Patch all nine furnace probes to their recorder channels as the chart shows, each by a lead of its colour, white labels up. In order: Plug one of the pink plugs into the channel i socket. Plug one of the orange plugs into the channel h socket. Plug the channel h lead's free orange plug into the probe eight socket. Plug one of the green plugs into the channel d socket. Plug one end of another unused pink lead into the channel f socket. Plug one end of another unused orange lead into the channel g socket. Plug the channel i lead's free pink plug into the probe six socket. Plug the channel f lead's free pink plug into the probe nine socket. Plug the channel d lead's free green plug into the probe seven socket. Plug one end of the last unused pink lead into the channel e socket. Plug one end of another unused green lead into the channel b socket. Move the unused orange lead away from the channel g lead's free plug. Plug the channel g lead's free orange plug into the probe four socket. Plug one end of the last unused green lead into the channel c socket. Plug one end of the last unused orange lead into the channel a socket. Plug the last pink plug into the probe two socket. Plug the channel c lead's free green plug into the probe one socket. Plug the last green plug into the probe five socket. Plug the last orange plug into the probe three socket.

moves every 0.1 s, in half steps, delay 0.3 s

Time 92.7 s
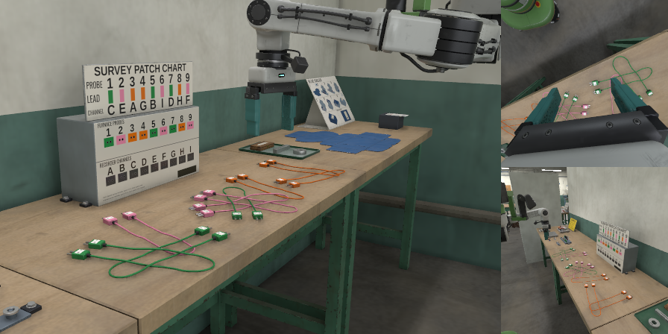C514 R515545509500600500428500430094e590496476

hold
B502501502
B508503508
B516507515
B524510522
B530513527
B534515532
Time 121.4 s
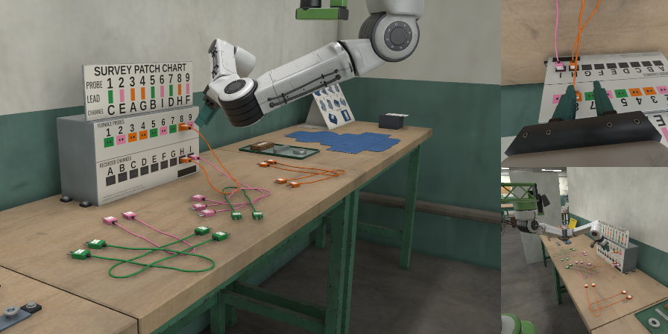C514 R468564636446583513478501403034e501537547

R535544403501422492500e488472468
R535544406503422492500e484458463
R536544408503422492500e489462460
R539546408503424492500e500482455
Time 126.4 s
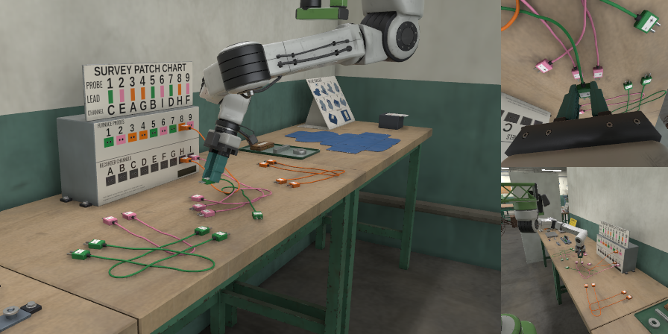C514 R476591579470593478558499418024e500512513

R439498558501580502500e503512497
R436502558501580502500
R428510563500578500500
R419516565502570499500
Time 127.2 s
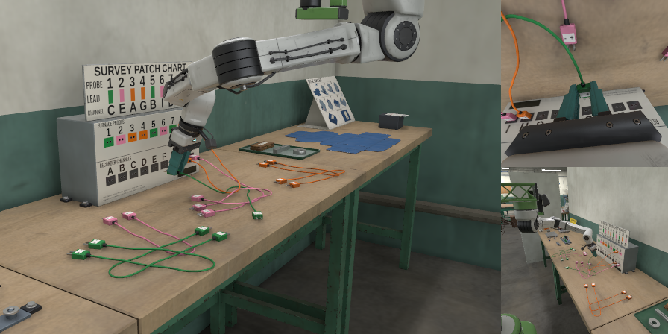C514 R448593605467593518452500412024e497510521

R472500516
R481500511
R490500506
hold
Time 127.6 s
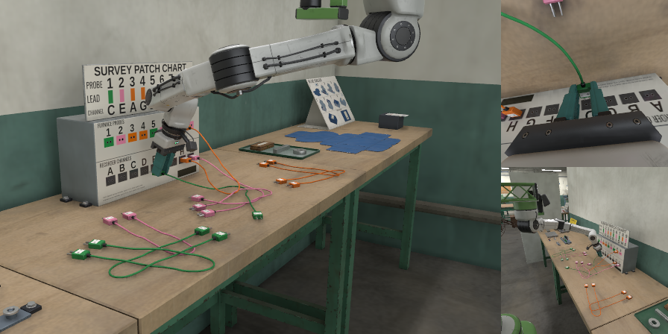C514 R436595612467593520449500414024e495514533

R498498501
hold
hold
hold
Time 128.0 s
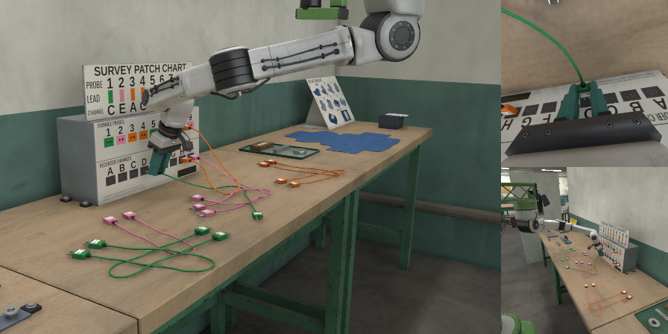C514 R434595613467592520449500414024e494515534

R494500505
R487502509
R482502513
R481500511
R481498511
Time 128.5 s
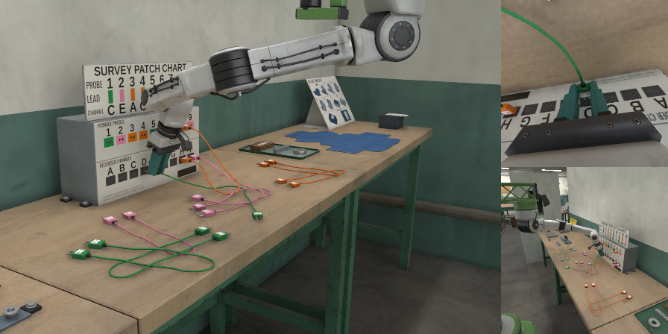C514 R433596614468593520449500414024e494515536

R476502515
R479500513
R478500514501500504500
R482502510
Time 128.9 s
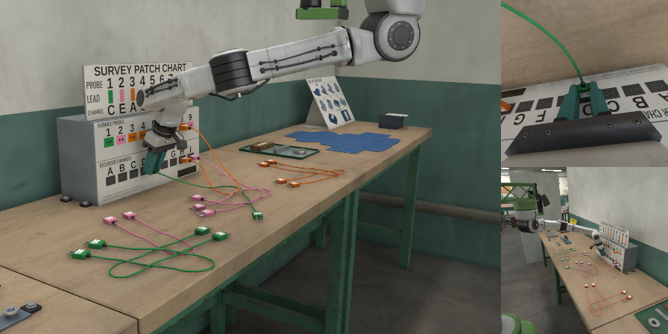C514 R430595616468593519449500414024e494516539

hold
R493500504
R502500499e499494487
R504500499503500503500e499494490
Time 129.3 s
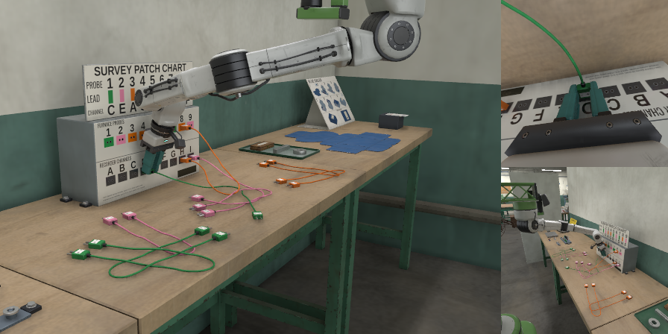C514 R429595616469593518449500414024e494516542

R504500499
hold
hold
R503500500500500500510
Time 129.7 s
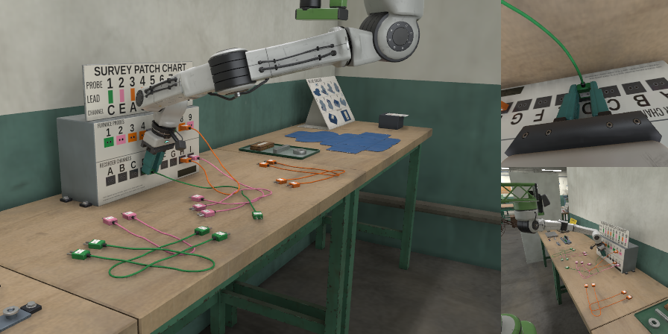C514 R429596616467592519449500414024e494516540

hold
R504500499
hold
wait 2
R503496497
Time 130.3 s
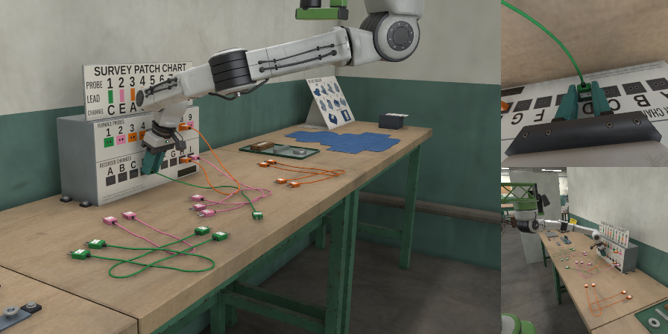C514 R429596616467592520449500414033e494516540

R521484487
R543470473500498500500
R566462454501484502500e507458425
R581466438502468506500e513460417
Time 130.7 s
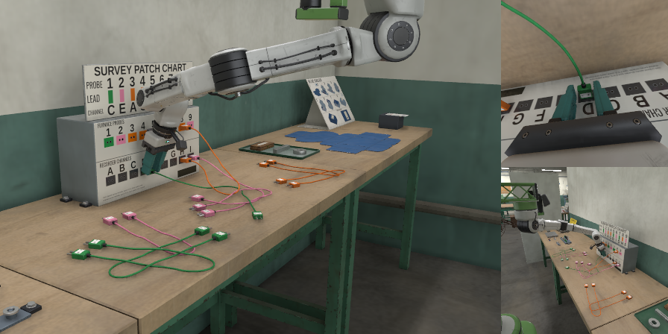C514 R430595616467592520449500414034e494516540

R590480424502450509500e524494415
R591492418504436510508
R587504417502428511500
R585510415501424513500
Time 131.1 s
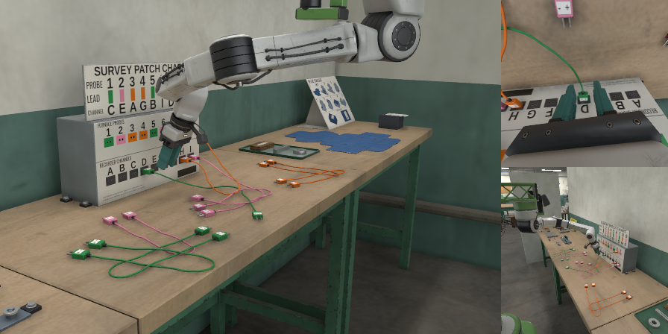C514 R445588605461591515463499407034e495509525

R587516414499424514500e518536479
R588518413496428514500e518540487
R585526418494436511500e519546489
R577532430494448508500e521548490
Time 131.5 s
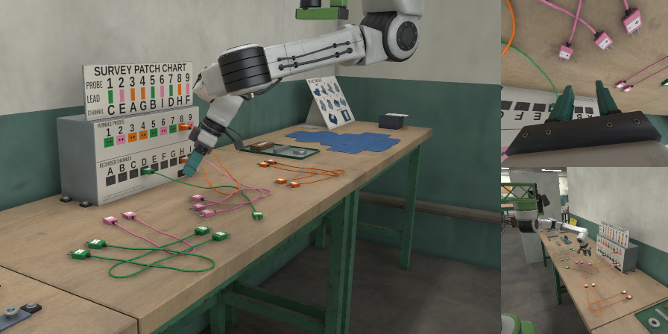C514 R463589587451587493514500401042e501513513

R554536453497466505500
R529534475497482503500
R512524490
R505510496
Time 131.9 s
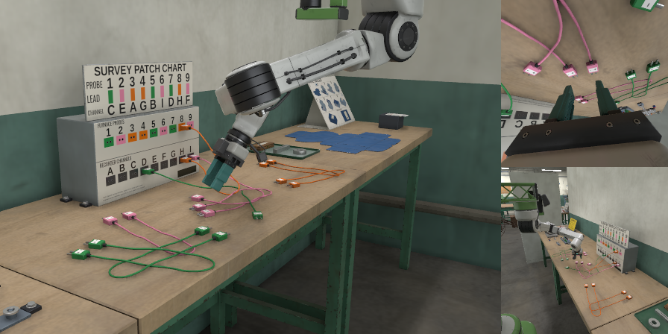C514 R481596571452582469555501416042e506524509

R502504499
hold
hold
hold
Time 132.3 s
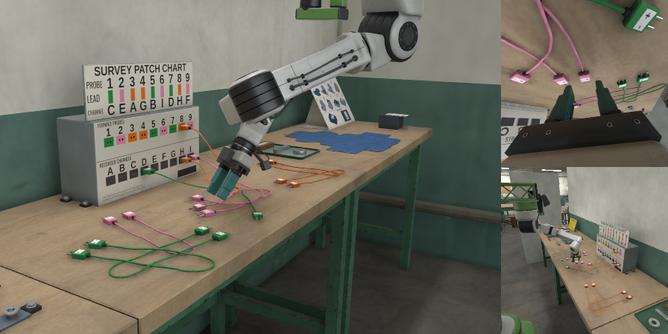C514 R482599569453582467557500418042e507527509

R489512491500498500500
R479526481
R479534481
R484536488500500500468e504508499
R492532494
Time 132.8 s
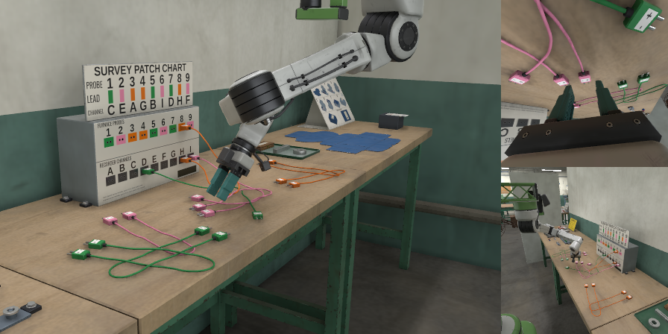C514 R481600569453582467557500418042e508527509

R496522498
R500510500
hold
hold
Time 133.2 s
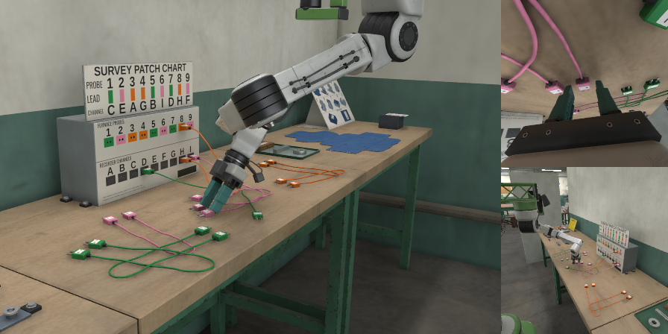C514 R478608566453582467558500418039e509529508

R503500500500500500490
R503500500500500500490
R500502500500500500490
hold
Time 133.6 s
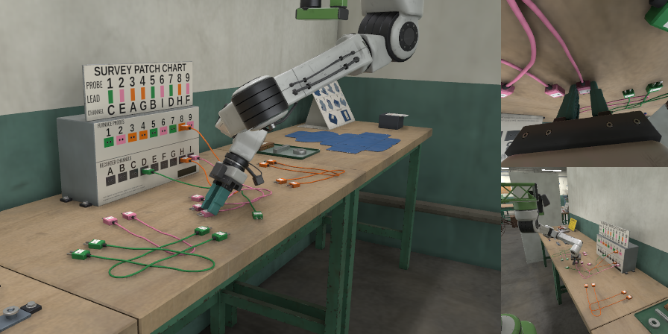C514 R478609566453582467558500418024e509530508

hold
R500500500
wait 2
R500472503501502502500
R498442510500508500500
R490422535500526500500e477446501
R484422567500544500500e466436516
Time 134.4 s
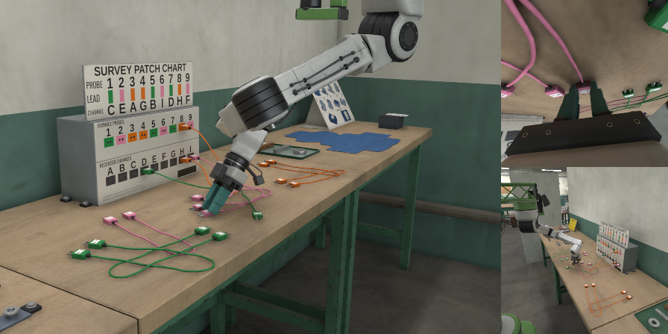C514 R478609566453582467558500418024e509530508

R479440598500558500500e464444534
R476464616500566500500e464454547
R473480627500570500500e468466552
R474488629500572500500e472470551
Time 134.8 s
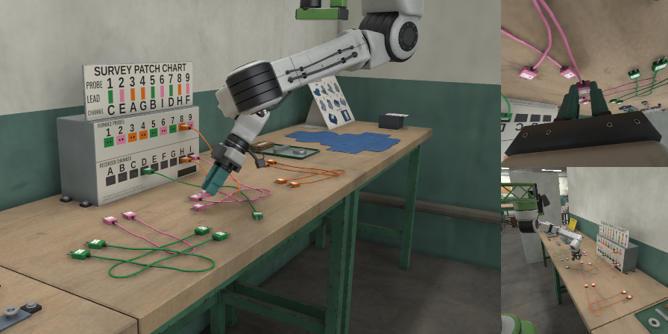C514 R476595573448582476542500409024e505520509

R468496628502572499500e475470551
R459502623503568500500e478474551
R445510611503558500500e482486555
R435516596501546502500e485494558
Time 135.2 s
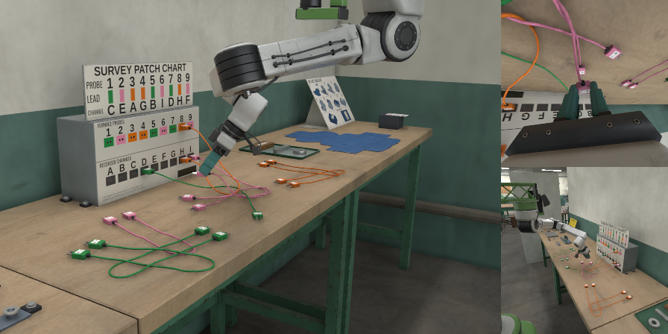C514 R471590599443582503494499400024e498512520

R433522572500526500500
R434522549
R445514532
R459506523501500502500
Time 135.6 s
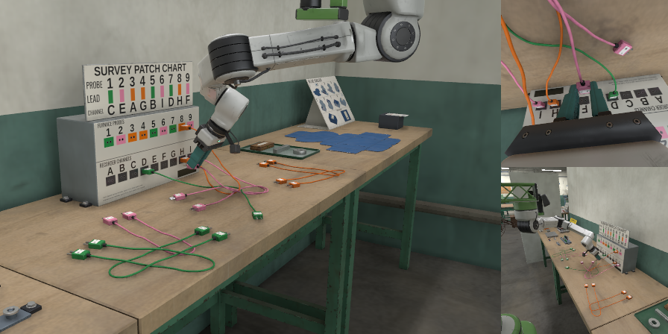C514 R460591623449582527453500412024e494508532

R471500515e497498524
R479500510
R488498505
R494500502
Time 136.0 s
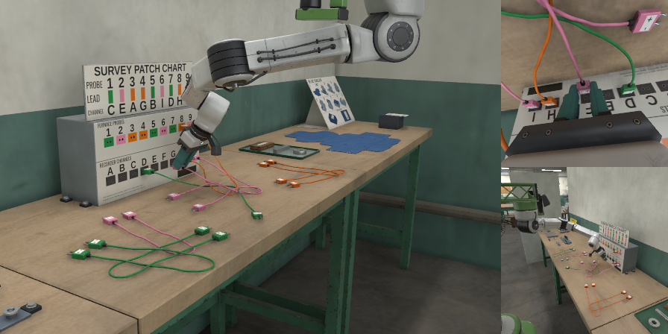C514 R448594631451582529449500414024e493511541

hold
hold
hold
R495498504
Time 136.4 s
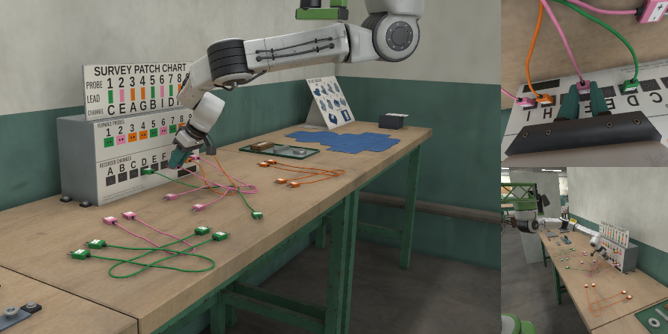C514 R445594633450582529449500414024e492511543

R487500509500502500500
R482500513
R481498511
R481498511
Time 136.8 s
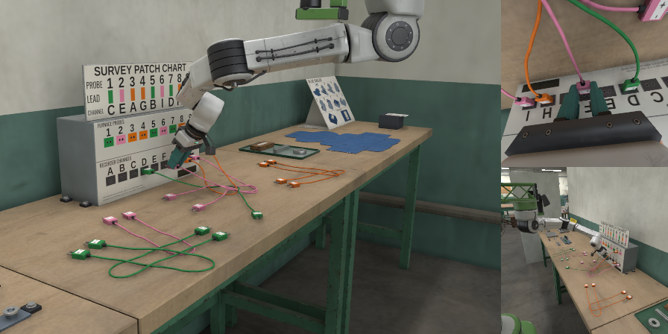C514 R445594634450582529449500414024e492511544

R476500515
R479500513
R481500511
R482500510501500502500
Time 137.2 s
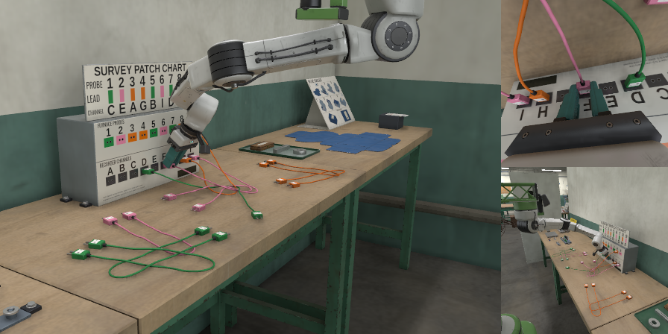C514 R441594636451582529448500414024e492511547

R484500509
R493500504
R502498499e499494493
R503498497
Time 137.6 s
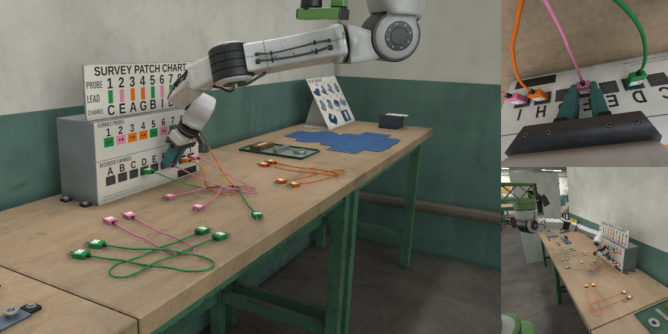C514 R440594636452583528449500414024e492512548

R503498497
hold
hold
R504498499501500502510
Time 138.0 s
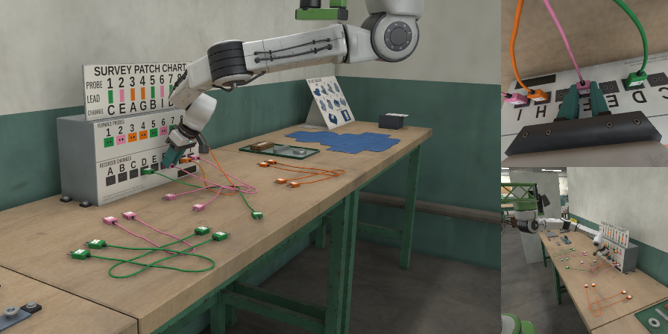C514 R440595636451582529449500414024e492511548

hold
hold
hold
hold
hold
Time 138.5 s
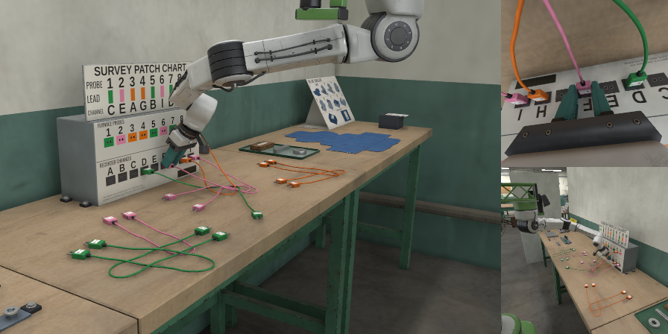C514 R440594636451582530449500414034e492511547

R512490492
R533472480
R558450466e498458449
R577434454e502448435
R593430454e508466427
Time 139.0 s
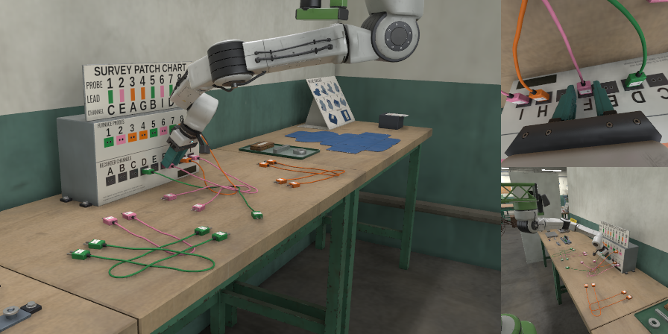C514 R441594636451582530449500414034e492511546

R603430463499500498500e515508426
R607444495499500498508e509524468
R604466537
R595494576
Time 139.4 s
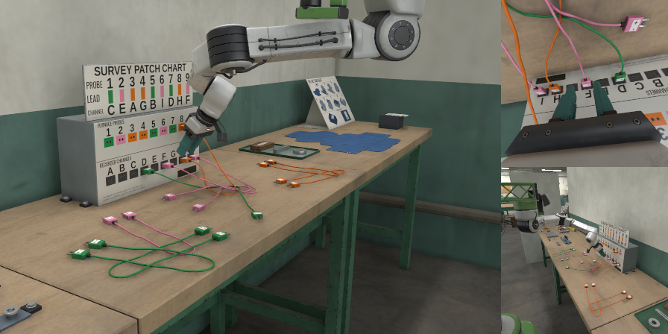C514 R459580626450582530449500414034e494504529

R581516599500502500500e488526611
R570528608e496530626
R566530612e505534628
R566530612e515534627
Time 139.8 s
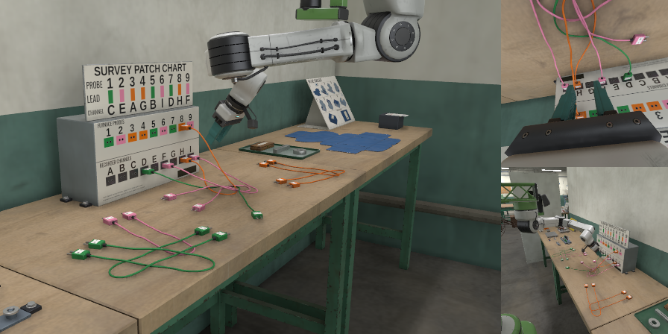C514 R478574633451582530448500414039e493508536

R566530612500502500500e524530625
R566532612e534528624
R565530611e543526619
R565528611e552524614
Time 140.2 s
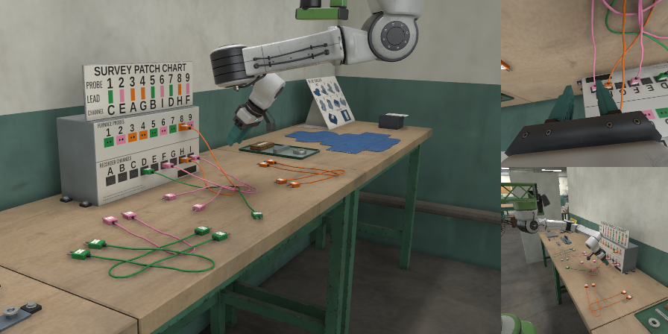C514 R492580657451582530448500415042e493514563

R568532608e560522612
R569534601e566522604
R573536590500502500500e569522591
R563538567e560518569
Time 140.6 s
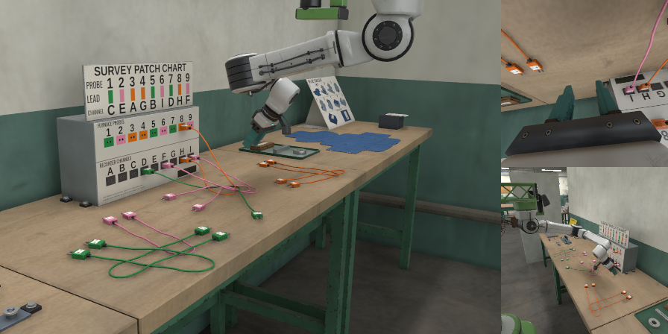C514 R506587680451582530447500415042e502520588

R541538538
R519530518
R508516509
R504506502
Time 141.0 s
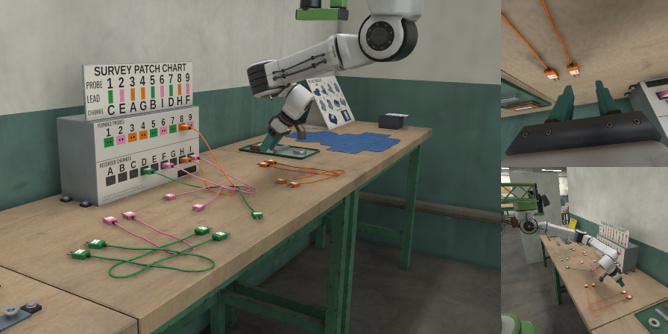C514 R521595699452582530447499415042e517524608

hold
hold
hold
hold
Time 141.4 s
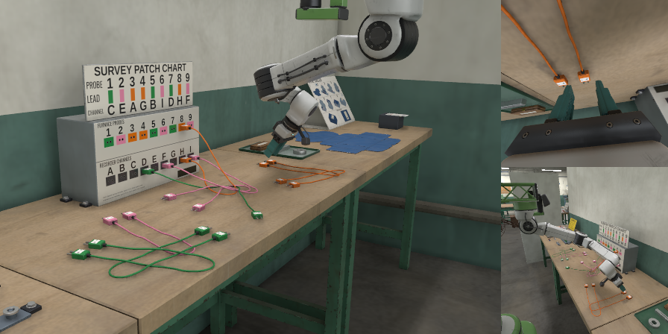C514 R524599702451582530447500415042e520527611

hold
R499498498
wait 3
R488512508
R478526514501498502500
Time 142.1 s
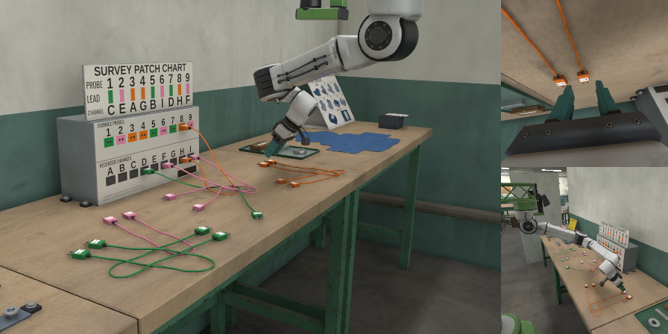C514 R523599701452582530447500415042e520527611

R478536514
R485536510502498499468
R491530505502500499500
R497522503
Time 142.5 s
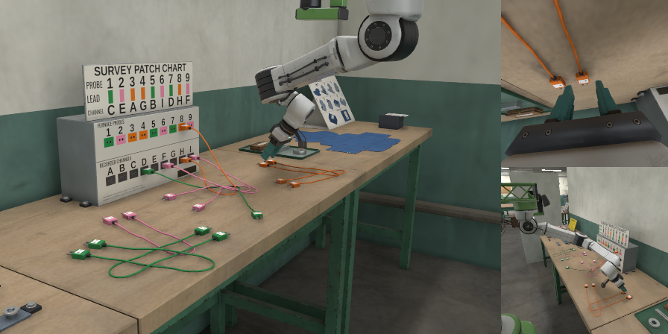C514 R520603703451582530447500415042e521528611

hold
hold
R500500500
R500500500500500500490
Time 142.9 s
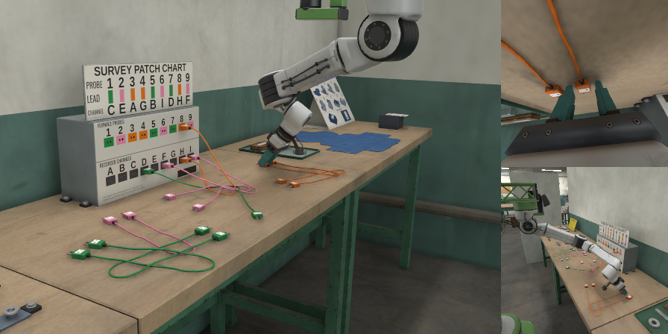C514 R519609704451582531447500415030e524532612

R500500500500500500490
R500500500500500500490
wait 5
R527486485e492492497
R553466470e482486492
R568438459e475476490
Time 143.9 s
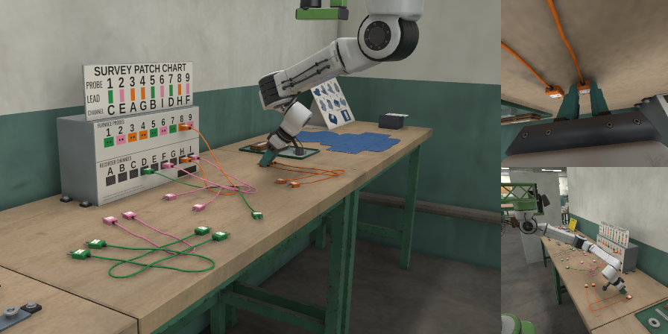C514 R519609705451582531447501415024e524532612

R567414458e475466493
R551390464e473452497
R528380468e471446494
R495390451e457448471
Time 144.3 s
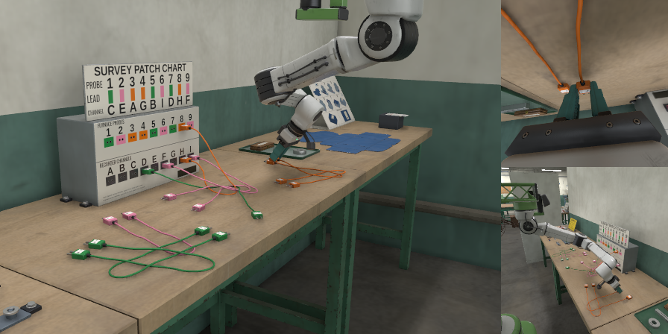C514 R530600698451582531447501415024e521529610

R465410427498498501500e442456442
R440446406e432472413
R427478394e434486393
R420496389e439490381
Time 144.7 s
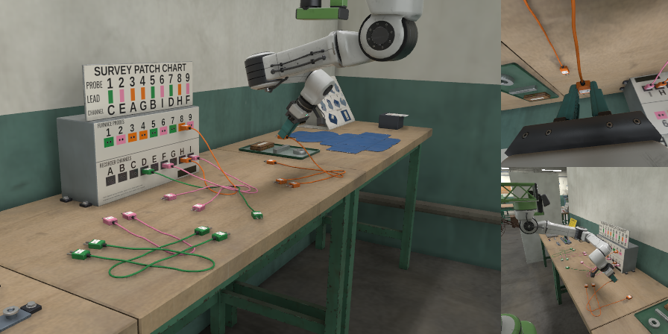C514 R533577689451582531447501415024e513518607

R421502388e449488377
R423504390499498498500e459492371
R421504391e468490366
R421504391e478484362
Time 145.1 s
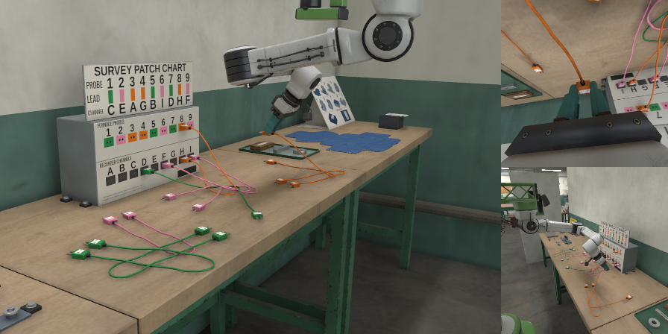C514 R516573664451581531448500415024e497514579

R422506393e490482363
R415510402e501484370
R405520415500498500500e508486384
R396536450e511500427
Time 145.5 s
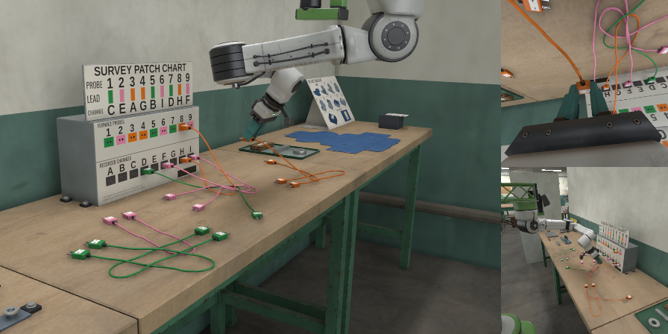C514 R499574641451582530448500414024e492511550

R389550488e508514472
R391562524e502526517
R398564544e500534545
R416558549e499530557
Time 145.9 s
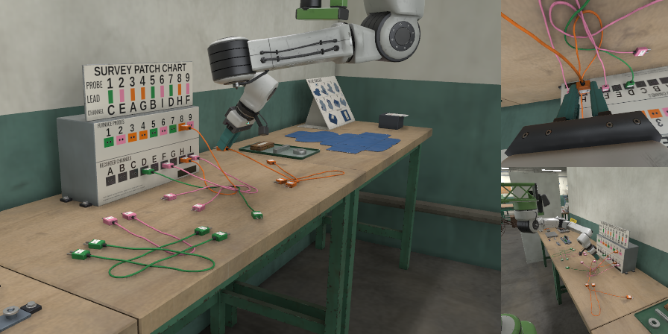C514 R481580629451582529449500414024e493510534

R432546543
R448524535
R461508528
R475500519
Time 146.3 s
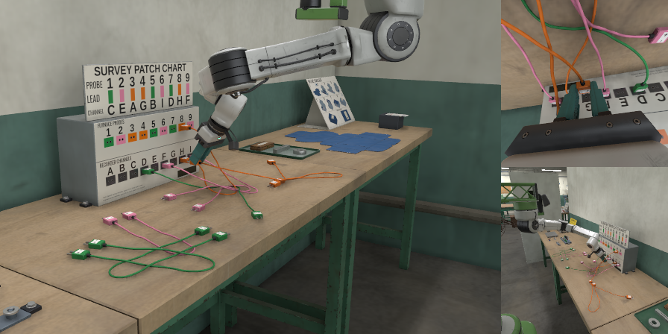C514 R459593638451582529449500414024e494517543

R482498513
R488498508
hold
R500500503
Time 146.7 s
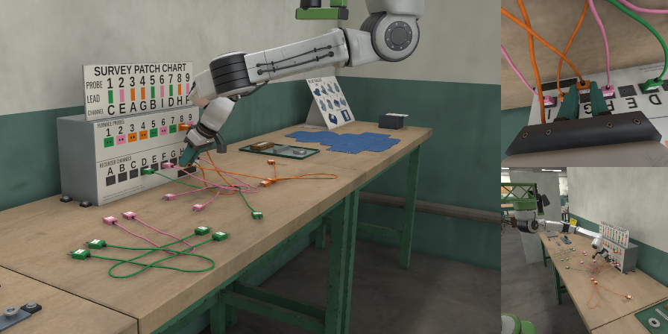C514 R452595642451582529449500414024e494518548

hold
hold
hold
hold
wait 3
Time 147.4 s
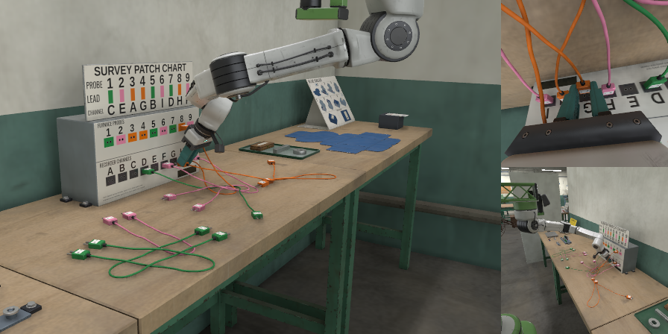C514 R451595643451582530449500414024e494518549

R495498504
R489498509
R484498512e499496517
R479498513e499494517
R476498513e499494520
R475500517501500502500e500500521
R479498513
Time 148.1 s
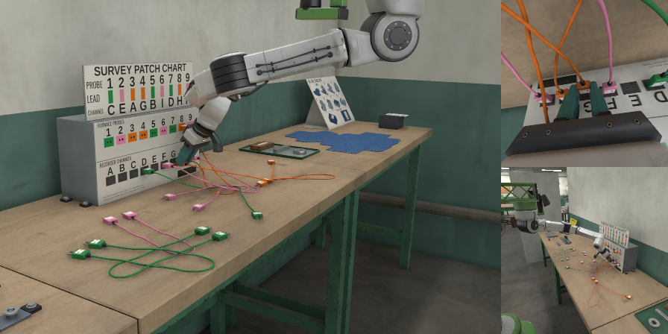C514 R449595645451582529449500414024e494517551

R478498514
R479500513
R485500510
R494500505
